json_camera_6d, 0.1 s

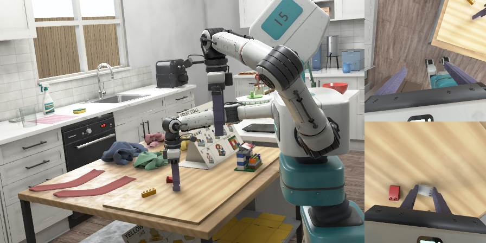R -23 268 1813, 8 98 21, -3 21 -98, 47. L 114 14 1298, 8 98 20, 12 -21 97, 128. Base. Camera 657, -8 -98 -20
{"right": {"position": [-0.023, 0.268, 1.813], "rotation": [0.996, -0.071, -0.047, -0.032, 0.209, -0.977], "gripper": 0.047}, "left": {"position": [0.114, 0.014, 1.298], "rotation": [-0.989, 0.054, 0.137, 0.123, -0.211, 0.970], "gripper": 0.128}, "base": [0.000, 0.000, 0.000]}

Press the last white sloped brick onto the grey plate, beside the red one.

{"right": {"position": [-0.024, 0.256, 1.810], "rotation": [0.996, -0.071, -0.048, -0.032, 0.208, -0.978], "gripper": 0.036}, "left": {"position": [0.114, 0.014, 1.298], "rotation": [-0.989, 0.054, 0.137, 0.123, -0.211, 0.970], "gripper": 0.128}, "base": [0.000, 0.000, 0.000]}
